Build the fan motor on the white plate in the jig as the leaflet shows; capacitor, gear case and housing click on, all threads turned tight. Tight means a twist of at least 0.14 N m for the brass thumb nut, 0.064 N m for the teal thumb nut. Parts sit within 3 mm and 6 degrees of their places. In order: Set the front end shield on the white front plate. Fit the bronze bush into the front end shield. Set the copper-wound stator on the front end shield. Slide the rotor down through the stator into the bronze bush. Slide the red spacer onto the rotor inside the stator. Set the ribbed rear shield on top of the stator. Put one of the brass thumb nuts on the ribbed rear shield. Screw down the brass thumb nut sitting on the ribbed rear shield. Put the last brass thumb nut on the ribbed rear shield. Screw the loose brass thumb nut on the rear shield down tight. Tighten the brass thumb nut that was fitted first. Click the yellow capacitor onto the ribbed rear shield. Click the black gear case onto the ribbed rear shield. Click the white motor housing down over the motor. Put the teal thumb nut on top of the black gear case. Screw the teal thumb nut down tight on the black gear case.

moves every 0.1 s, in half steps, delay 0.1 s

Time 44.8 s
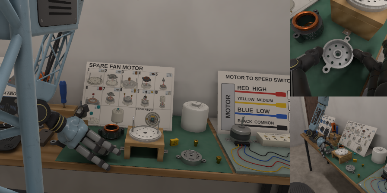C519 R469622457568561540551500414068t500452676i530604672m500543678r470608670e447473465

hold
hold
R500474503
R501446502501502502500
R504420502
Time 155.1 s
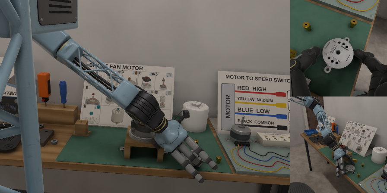C519 R551622448567571523532500405087t500442676i530623658m500553678r470621660e410511453

R500500500t500499500r500503497
Rm500499500
Rt500504500m500495500
Rt500505500
Rt500504500m500495500
Rt500504500m500495500
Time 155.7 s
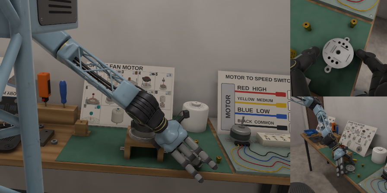C519 R551622448567571523532500405084t500445676i530625656m500552678r470620661e410511453

Rt500504500m500495500
Rt500504500m500495498
Rt500505500m500495495
Rt500505498m500495493
Rt500502499m500499500
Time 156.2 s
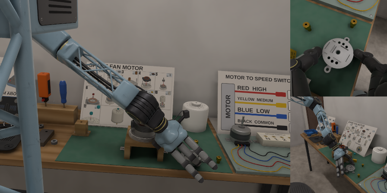C519 R551622448567571523532500405072t500449676i530625656m500545675r470620661e410511453

Rt500506499i500497502m500491501r500503497
Rt500513499i500493506m500479499r500499500
Rt500520498i500493506m500469494r500496503
Rt500520497i500492506m500472493r500494504
Rt500521497i500492506m500472490r500496503
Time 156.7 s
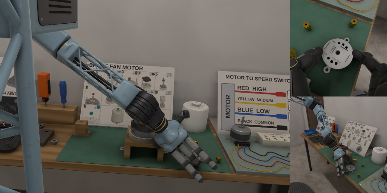C519 R551622448567571523532500405068t500451675i530619662m500543676r470614666e410511453

Ri500492506r500498502
Ri500492505
Ri500492505r500500499
Ri500492505m500473492r500499500
Ri500492505r500496502
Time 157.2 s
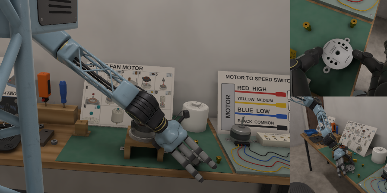C519 R551622448567571523532500405068t500451675i530606670m500542674r470608670e410511453

Ri500492504r500492504
hold
Ri500495502r500493504
Ri500497502r500494503
hold
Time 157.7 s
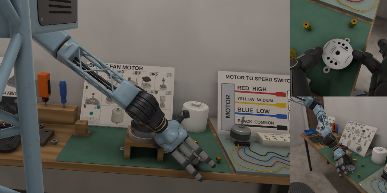C519 R551622448567571523532500405068t500451675i530597675m500542674r470599674e410511453

R500498500
R500476500e485498497
R497446500500498500500e467496493
R491416502500496500500e450492488
R485396504500496500500e443482488
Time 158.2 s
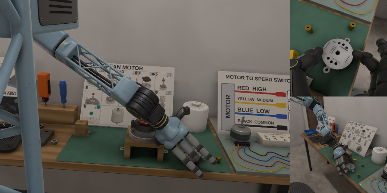C519 R551615448567571523533500406068t500451675i530595677m500542674r470596676e404510452

R476390508500494500500e437474488
R467392510500492500500e436470486
R455398514500492500500
R442406520500492500500
R429418522500492500500
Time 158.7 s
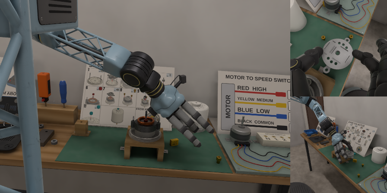C519 R542587451565571527539500408068t500451675i530595677m500542674r470596676e388498449

R418428525502492499500
R408446528502492499500e412432464
R400466531500492500500e411434457
R408496531500494500500e421458453
R420528527500496500500e433488453
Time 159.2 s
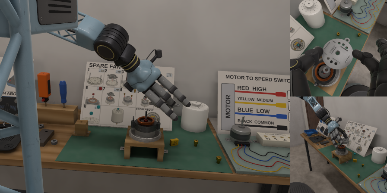C519 R518573458563571533545501411068t500451675i530595677m500542674r470596676e365482439

R448546517500496500500e462516466
R479550509e485536481
R498532501
R502514499
hold
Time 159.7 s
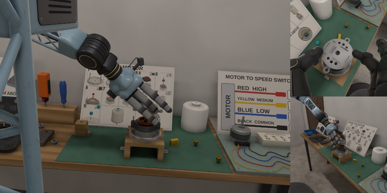C519 R509582461562571534547501412068t500451675i530595677m500542674r470596676e360488434

hold
R500500500
R500502500
R497506500500498500500
R497508500500496500500
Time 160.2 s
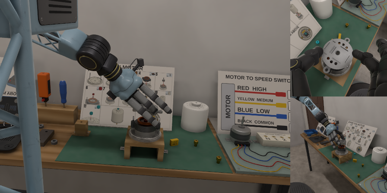C519 R509583460562571534547501412068t500451675i530595677m500542674r470596676e360488434

R499508498500496500500
R499508498500496500500t500522496i500500499m500473493r500499500
R497510500503496500500
R497510500
R500508497
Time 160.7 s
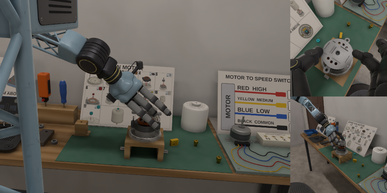C519 R508585460561570537550502414068t500451675i530595676m500542674r470595676e359494431

R502508499
R500510500
R500508500
R500504500
R500504500
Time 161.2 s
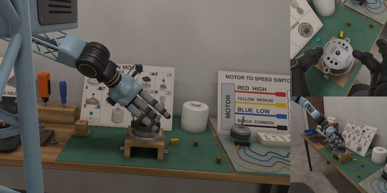C519 R508588460561570537550502414068t500451675i530595676m500543674r470595676e360496431

R500504500
R500504500
R500504500
R500508500
R500510500
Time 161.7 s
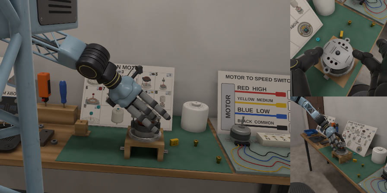C519 R508589460561570537550502414068t500451675i530595676m500543674r470595676e360496431

R500510500e504502502
R500510500e505496506
R502510499e507494510
R502510499
R500506500
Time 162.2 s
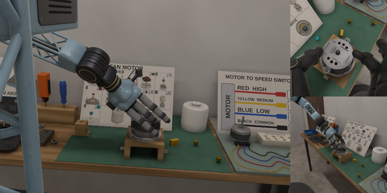C519 R509592460561570537550502414068t500451675i530595676m500543674r470595676e361497432

R499506498
R500504500
R500504500
R500502500
hold
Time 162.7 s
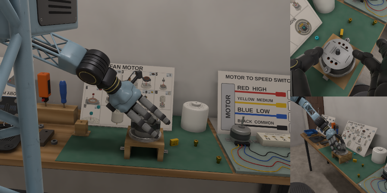C519 R508593460561570537550502414068t500451675i530595676m500543674r470595676e361498431

hold
Rt500516498i500501500m500476496r500502499
Rt500502504i500509496m500493504r500509496
Rt500480506i500520489m500518509r500517491
Rt500464502i500521487m500539505r500524485
Rt500460497i500519487m500544499r500521485
Ri500513490r500514489
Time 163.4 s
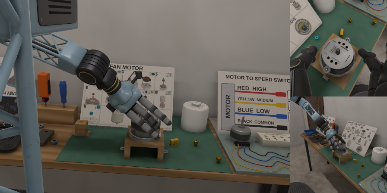C519 R508593460561570537550502414132t500421680i530618663m500577682r470618662e361498431

Rt500488497m500514497
Rt500494498
Rt500496498
R500494500t500502499m500496500
R500486500t500506500m500492500
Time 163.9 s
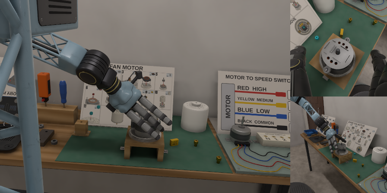C519 R508593460561570537550502414152t500408676i530625657m500589679r470625657e361498431

R500476500t500509500m500490500
R502468499t500510499m500490499
R510470503498502501500t500510499m500490499
R525478509496504505500t500508499m500490499
R539490511495508509500t500507500m500490500
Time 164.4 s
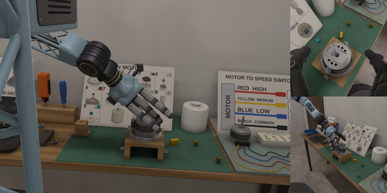C519 R511586461560571535549501413126t500423676i530625657m500572678r470625657e363490436

R544498511494510512500t500506500m500490500e579432570
R544504511494510512500t500507500m500489500
R541506511493510513500t500508500m500489500
R539506511494510515500t500508500m500489500
R536506510495510514500t500509500m500489500
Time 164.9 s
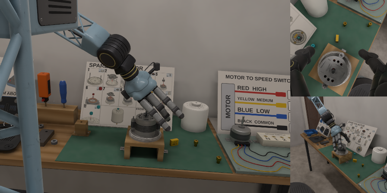C519 R522587464555580526541501409100t500433676i530625657m500556678r470625657e384473452

R535508509495510514500t500509500m500488500
R530508510494510512500t500509500m500488500
R532508508493510513500t500509500m500488500
R532508508494510515500t500509500m500495500
R530506510495510514500t500509500m500495500
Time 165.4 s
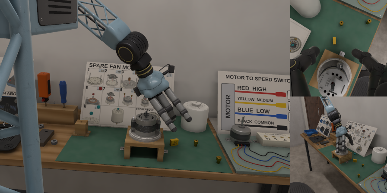C519 R530589466547587517533501405072t500445676i530625657m500540678r470625657e407458461

R529508508495510514500t500509500m500496500
R528508506495510514500t500510500
R529508508497510515500t500511500
R529510508497508515500t500503499m500494499r500499501
R529510508497508515500t500512498i500497503m500480495r500495504e615446495
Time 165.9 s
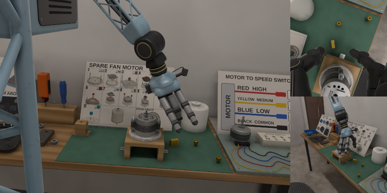C519 R538592469537592510524501403055t500457676i530625657m500536678r470625657e433443463

R526510508497510515500t500502500i500500499m500501500r500500499
R529508508497510515500t500503500i500500499m500501501r500501499
R529510508498510514500i500502498m500511503
R529512508498510514500
R529512508498510514500m500504500
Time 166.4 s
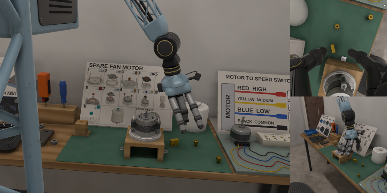C519 R544594471527596506516501401049t500461676i530625657m500533678r470625657e453436462

R530512507497510512500
R532514508498508514500
R530516507498508514500
R532516508498510514500
R533518507498510514500
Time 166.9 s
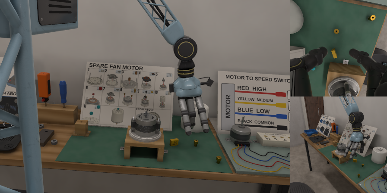C519 R553598473514599501506500400052t500461676i530625657m500536678r470624657e464446462

R535520509500510513500
R535524509501508514500
R532526508500508513500
R528528506500508510500
R518528504500506507500
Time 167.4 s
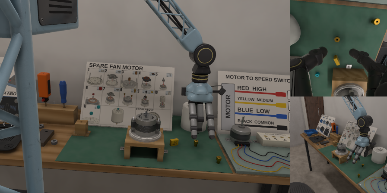C519 R560604475503600499499499400052t500461676i530625657m500536678r470624657e474455461

R510526503502502506500
R506522501502502503500
R503518500
R500512500
R498506501
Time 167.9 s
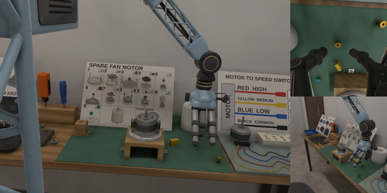C519 R563610475500600500496500400052t500461676i530625657m500536678r470624657e480462459

hold
hold
hold
R500512500t500503500m500497500
R502522499t500506500m500493500
R502530499t500510500m500490500
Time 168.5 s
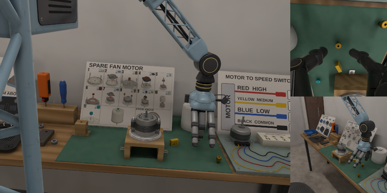C519 R563613475500600500496500400047t500463676i530625657m500533678r470624657e481464459

R503530500t500502500m500497500
R502528499t500512497i500495504m500483495r500496504
R502524499t500501500i500500501m500499500r500501500
R500518500t500503501i500501499m500499501
R500510500t500503500i500501499m500496500r500500499
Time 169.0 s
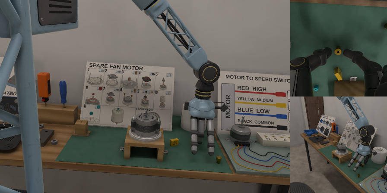C519 R563620475500600500496500400030t500471675i530623658m500524677r470624658e482470458

R500504500t500515496i500495504m500477492r500497503
Rt500501501i500501499m500502501r500501499
Rr500505496
Rt500495502m500512504r500504497
Rt500500501m500501501
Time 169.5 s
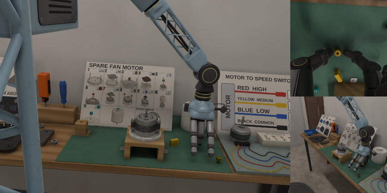C519 R563620475500600500496500400027t500474676i530624657m500524678r470625657e483470458

Rt500505500m500495500
hold
Rt500506500m500494500
Rt500506500m500495500
Rt500505500m500495500
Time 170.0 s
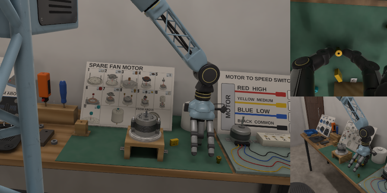C519 R563620475500600500496500400016t500479676i530624657m500518679r470625657e483470458

Rt500502499m500496499
Rt500505498i500497503m500490496r500496504
Rt500509496i500494505m500484493r500493506
Rt500511496i500493506m500483493r500493506
Rt500512495i500492506r500492506
